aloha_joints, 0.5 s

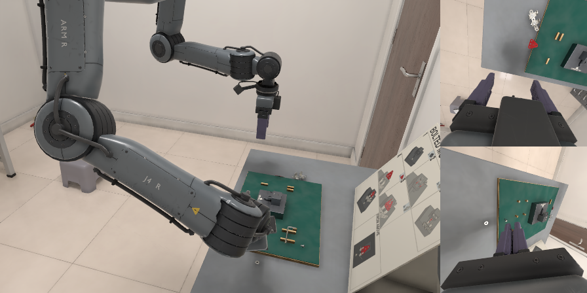R joints -1 25 -5 73 -72 -19 55, 353 -210 75, 8 66 -75, -25 74 62, 7. L joints -18 7 -17 112 18 -93 0, 313 188 147, 0 0 -100, 0 -100 0, 80. Torso joints 654. Base. Camera 380 -804 629, -18 85 -49, 97 22 3
[-0.310, 0.120, -0.301, 1.960, 0.322, -1.632, 0.001, 0.85, -0.024, 0.439, -0.094, 1.279, -1.259, -0.332, 0.959, 0.08, 0.654, 0.000, 0.000, 0.000]

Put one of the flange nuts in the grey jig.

[-0.310, 0.121, -0.302, 1.960, 0.322, -1.631, 0.002, 0.85, -0.189, 0.321, 0.138, 1.227, -1.261, -0.044, 1.446, 0.05, 0.654, 0.000, 0.000, 0.000]
